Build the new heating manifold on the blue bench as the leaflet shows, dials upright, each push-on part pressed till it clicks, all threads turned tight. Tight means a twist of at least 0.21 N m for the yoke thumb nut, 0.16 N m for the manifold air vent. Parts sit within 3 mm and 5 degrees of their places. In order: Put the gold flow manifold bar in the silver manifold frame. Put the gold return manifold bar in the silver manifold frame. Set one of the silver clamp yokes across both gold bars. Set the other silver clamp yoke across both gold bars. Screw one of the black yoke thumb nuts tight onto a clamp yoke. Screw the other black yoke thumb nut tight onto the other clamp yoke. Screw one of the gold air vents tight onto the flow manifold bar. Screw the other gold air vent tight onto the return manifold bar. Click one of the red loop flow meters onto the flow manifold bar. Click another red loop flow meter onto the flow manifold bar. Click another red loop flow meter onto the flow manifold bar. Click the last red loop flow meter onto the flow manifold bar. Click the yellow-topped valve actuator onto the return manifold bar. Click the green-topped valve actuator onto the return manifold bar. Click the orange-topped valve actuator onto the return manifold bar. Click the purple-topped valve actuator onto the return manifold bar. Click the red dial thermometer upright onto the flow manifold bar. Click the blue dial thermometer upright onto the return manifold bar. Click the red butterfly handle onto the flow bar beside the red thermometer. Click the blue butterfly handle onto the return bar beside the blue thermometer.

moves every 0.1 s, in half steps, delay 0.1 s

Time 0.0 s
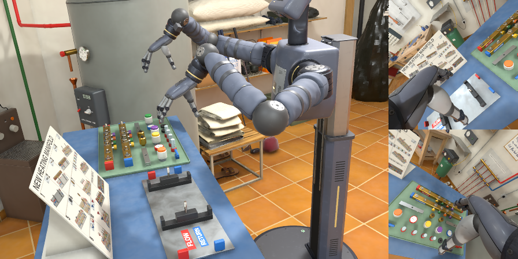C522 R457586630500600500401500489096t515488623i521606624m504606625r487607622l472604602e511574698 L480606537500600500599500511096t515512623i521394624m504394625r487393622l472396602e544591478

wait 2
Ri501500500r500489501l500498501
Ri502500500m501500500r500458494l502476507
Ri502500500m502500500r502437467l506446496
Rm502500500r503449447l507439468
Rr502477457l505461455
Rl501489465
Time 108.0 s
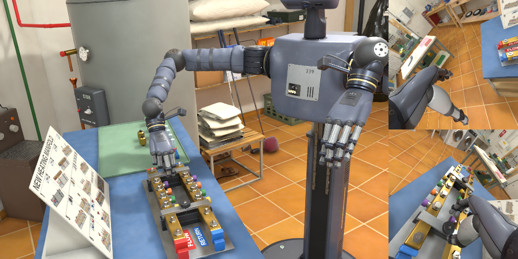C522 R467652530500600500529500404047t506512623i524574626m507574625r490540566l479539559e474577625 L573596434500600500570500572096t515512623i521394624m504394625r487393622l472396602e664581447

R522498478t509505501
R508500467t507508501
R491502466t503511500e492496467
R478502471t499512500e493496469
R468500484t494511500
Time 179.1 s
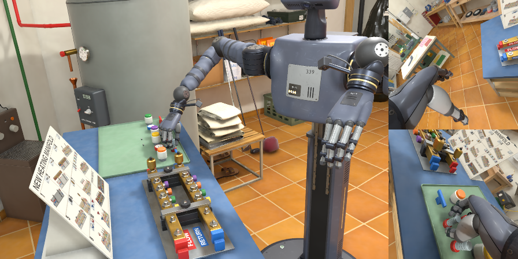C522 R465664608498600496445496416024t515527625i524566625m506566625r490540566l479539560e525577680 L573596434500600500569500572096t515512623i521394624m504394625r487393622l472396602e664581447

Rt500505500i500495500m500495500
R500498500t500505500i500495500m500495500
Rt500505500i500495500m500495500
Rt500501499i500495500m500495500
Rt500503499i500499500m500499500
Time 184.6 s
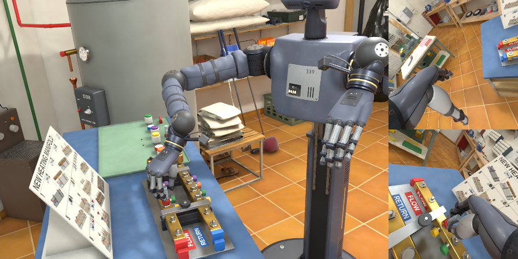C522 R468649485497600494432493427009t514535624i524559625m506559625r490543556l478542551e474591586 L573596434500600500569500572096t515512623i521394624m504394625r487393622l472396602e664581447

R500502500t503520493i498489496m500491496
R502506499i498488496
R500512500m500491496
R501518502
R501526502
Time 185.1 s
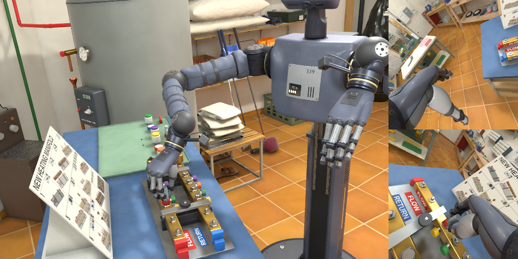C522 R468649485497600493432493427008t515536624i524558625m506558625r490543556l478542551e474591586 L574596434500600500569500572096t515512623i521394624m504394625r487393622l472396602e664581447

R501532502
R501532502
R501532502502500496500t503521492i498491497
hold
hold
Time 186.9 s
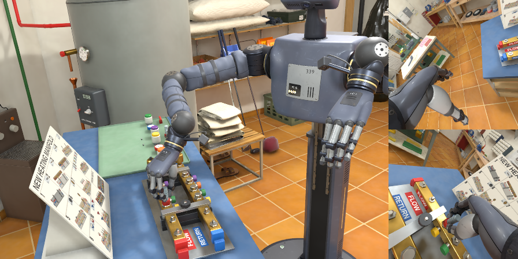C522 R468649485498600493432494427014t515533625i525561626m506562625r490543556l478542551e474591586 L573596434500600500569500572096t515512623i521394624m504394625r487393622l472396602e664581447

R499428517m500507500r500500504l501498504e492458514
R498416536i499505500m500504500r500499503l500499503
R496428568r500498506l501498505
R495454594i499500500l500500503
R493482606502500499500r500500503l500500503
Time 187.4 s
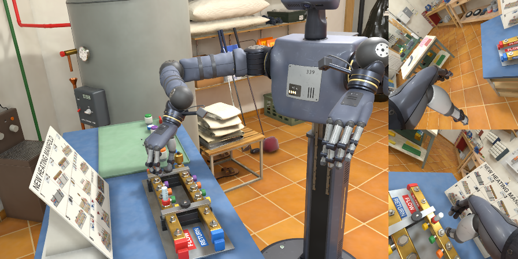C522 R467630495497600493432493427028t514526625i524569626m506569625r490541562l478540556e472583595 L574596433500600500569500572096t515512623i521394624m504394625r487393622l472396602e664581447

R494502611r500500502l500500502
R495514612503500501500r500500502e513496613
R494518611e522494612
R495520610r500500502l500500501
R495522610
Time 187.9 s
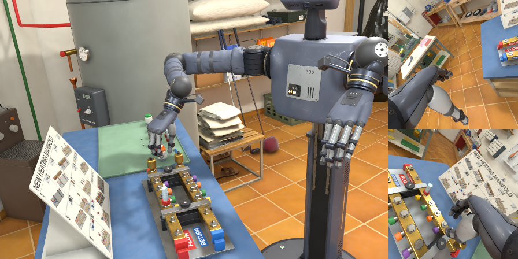C522 R466632525497600494432493427028t514526625i523568626m506569625r490541565l478540558e474581624 L573596434500600500570500572096t515512623i521394624m504394625r487393622l472396602e664581447

R494520611502500499500l501499501
R494520611
R495520610502500499500
R495520610
R494520608
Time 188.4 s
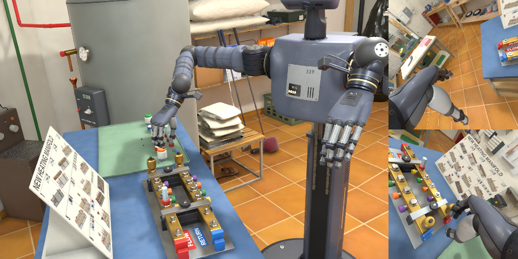C522 R464637556497600495432494427028t514526625i523568626m506569625r490541566l479539560e489580653 L573596434500600500569500572096t515512623i521394624m504394625r487393622l472396602e664581447

R495520610502500499500
R494520611e588486566
R495520610
R494518608
R493518609503500501500
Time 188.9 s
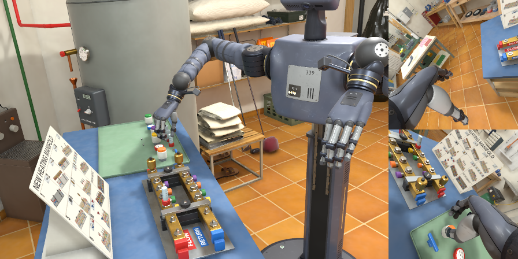C522 R463643585497600495432495427028t514526625i523568626m506569625r490540566l479539560e513575674 L573596434500600500569500572096t515512623i521394624m504394625r487393622l472396602e664582447

R493520606e570470528
R494522604e561472520
R495522598e553478515
R495524589e545496513
R495524566
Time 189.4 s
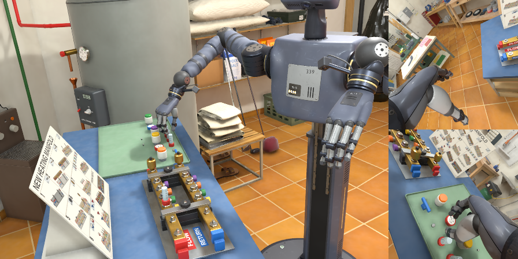C522 R462648614497600496431495428028t514526625i523568626m506569625r490540567l479539560e531567681 L573596434500600500569500572096t515512623i521394624m504394625r487393622l472396602e664581447

R498522543
R499514522
hold
hold
hold
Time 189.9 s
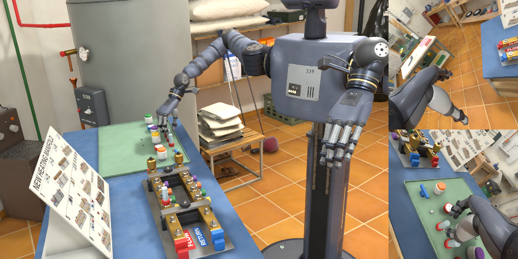C522 R461652622497600496431495427028t514526625i523568626m506569625r490540566l479539560e536569682 L573596434500600500569500572096t515512623i521394624m504394625r487393622l472396602e664581447

hold
R500514500
R500530500
R500540500
R501540497
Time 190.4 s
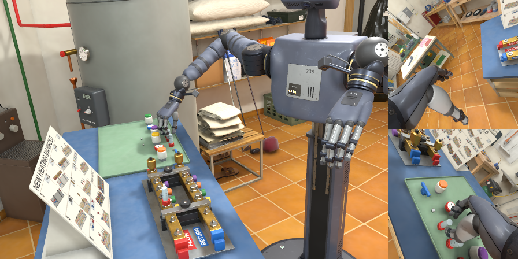C522 R461656622497600497432495427028t514526625i523568626m506569625r490540567l479539560e534570682 L573596434500600500569500572096t515512623i521394624m504394625r487393622l472396602e664581447

R499538498
R500532500
R502518499
hold
hold
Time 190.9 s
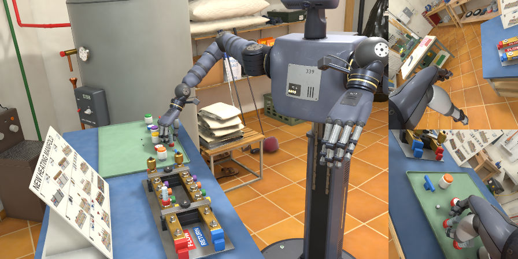C522 R461664621497600497432495427028t514526625i523568626m506569625r490540567l479539560e530572681 L573596434500600500569500572096t515512623i521394624m504394625r487393622l472396602e664581447

hold
Rt501505500i500495500m500496500
R498500501t501506500i500494500m500495500
Ri500494500m500495500
Rt500505500i500494500m500495500
Rt500505500i500494500m500495500
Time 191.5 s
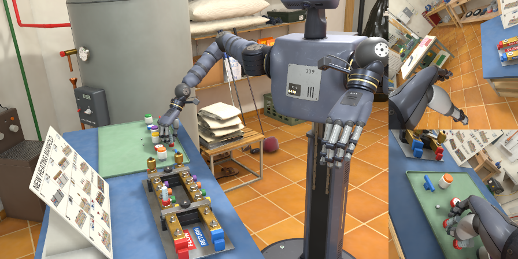C522 R461664621497600497432495427018t515531625i523563626m506564625r490540567l479539560e530572681 L573596434500600500569500572096t515512623i521394624m504394625r487393622l472396602e664581447

R500498500t500505500i500493500m500495500
Rt500500499i500498500m500495500
Ri500499499m500494500
Rt501509498i499494498m500498499r500500499
Rt501516496i499492497m500497497r500500497l500500498
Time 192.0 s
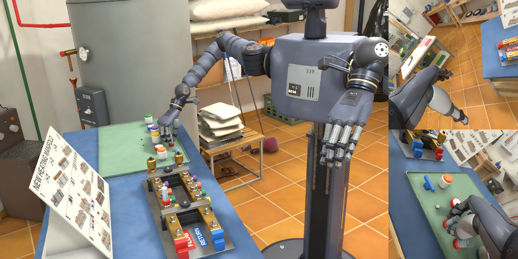C522 R461664621497600497432495427012t515531625i524558626m506558626r490540567l479539560e530572681 L573596434500600500569500572096t515512623i521394624m504394625r487393622l472396602e664581447

R500496500t501516496
R500480500m499495498r500500497l501500497
R500460493t502513496m499495498r500500497
R503446466r500500497l501501497e503478498
R503442435r500500497e487480494
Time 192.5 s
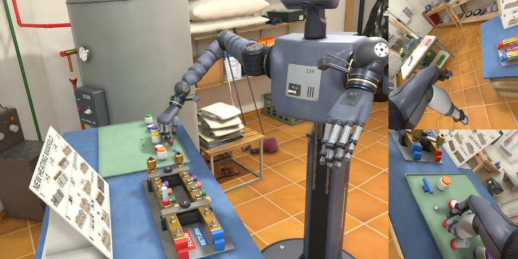C522 R461660621497600497432495427009t514534625i525557626m506559625r490540563l479539557e531570681 L573596434500600500569500572096t515512623i521394624m504394625r487393622l472396602e664581447

R501452411e465494488
R501464400r500500497l500500498e451514485
R501476392e438532478
R500480391
R503484391r499501498l500501498
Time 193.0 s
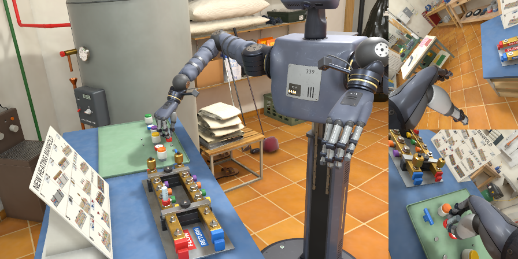C522 R461648595497600497432496427009t514534624i525557626m506559625r491540558l479540553e517573676 L573596434500600500569500572096t515512623i521394624m504394625r487393622l472396602e664581447

R503484391
R503486391
R502486390
R502484390t503512496r500502499l500501499
R503484391
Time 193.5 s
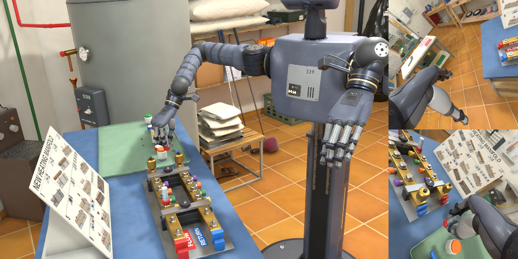C522 R462644568497600497432496427009t514534624i525557626m506559625r490541557l479541551e499578664 L573596434500600500569500572096t515512623i521394624m504394625r487393622l472396602e664581447

R503484391
R503486391
R503484391e442504397
R503486391
R503484391
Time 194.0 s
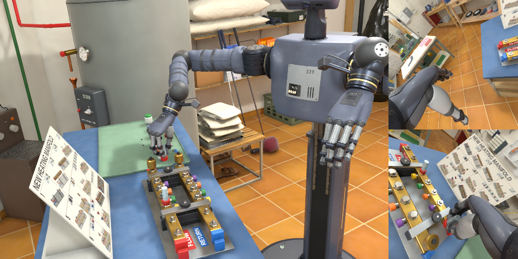C522 R463640538497600497431496427009t515534624i525557626m506558625r490543556l478542550e480582638 L573596434500600500569500572096t515512623i521394624m504394625r487393622l472396602e664581447

R504488393t502513496i497491497m500494497
R502490394
R502496397t502514496
R503512403t502515495i498490497m500494497
R502526417t503517495m500493497e499512417
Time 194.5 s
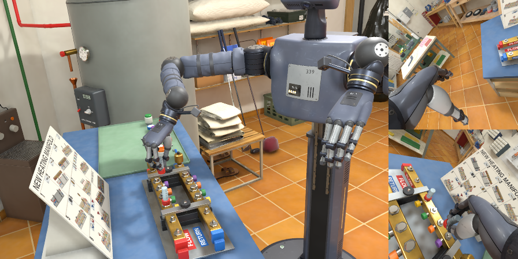C522 R463637509497600497432496427009t515534624i524557626m506558625r490543556l478542550e472583609 L573596434500600500569500572096t515512623i521394624m504394625r487393622l472396602e664581447

R503536450t503517494e502512445
R499536479i498490496
R499526498t502514495m500494497
Rt502512497i498491497m500495498
Ri498492497
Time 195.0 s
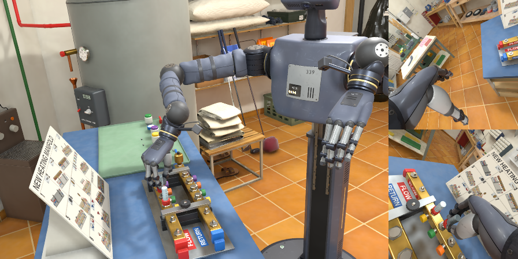C522 R463645496497600497432496427008t515535624i524557626m506558625r490543556l478542550e472587596 L573596433500600500569500572096t515512623i521394624m504394625r487393622l472396602e664581447

Rt502513496
hold
R501502502495500496500
R502504503491500493500
R502508503494500494500
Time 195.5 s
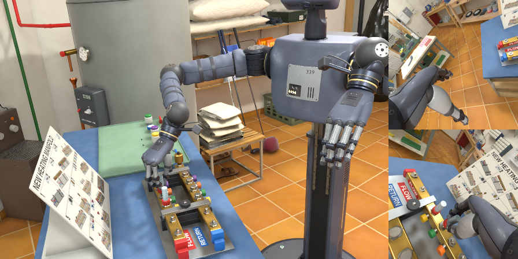C522 R463645496498600495432495427009t515534625i524557626m506558625r490543556l478542550e472587597 L573596433500600500569500572096t515512623i521394624m504394625r487393622l472396602e664581447

R501510502
R500512500
R502512499
R502508499
hold
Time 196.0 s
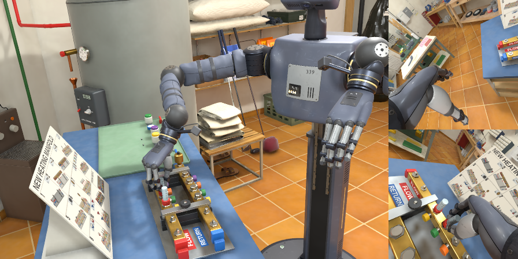C522 R464648497501600493431495427009t515534625i524557626m506558625r490543556l478542550e472589598 L573596433500600500569500572096t515512623i521394624m504394625r487393622l472396602e664581447

hold
hold
R500502500t502514495i498491497
R500506500t502516495i498490497m499494497
R500512500
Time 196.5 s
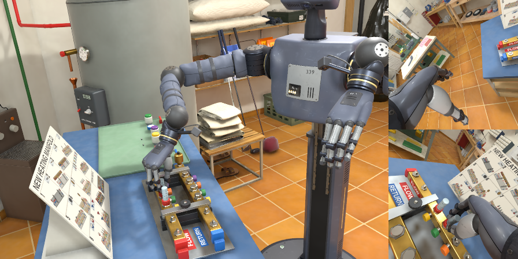C522 R464649497501600493431495427008t515534625i524557626m506558625r490543556l478542550e472589598 L573596434500600500569500572096t515512623i521394624m504394625r487393622l472396602e664581447

R501520502t503519494i497489496m500493497
R501526502t503521492i497489495m500492496
R499532503t504523491i497488495m500491496
R501532502
R501532502t503523491
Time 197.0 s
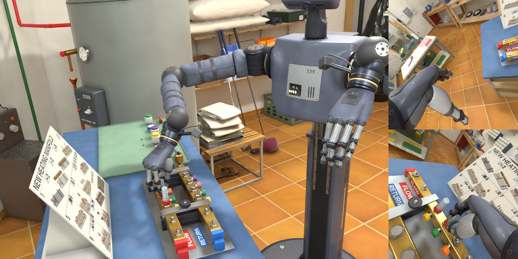C522 R464650497500600491431494427007t515534624i524556625m506558624r490543556l478542550e472590598 L574595434500600500570500572096t515512623i521394624m504394625r487393622l472396602e664581447

Ri497489496
hold
R501522502
R501512502
R500502500
R500496500
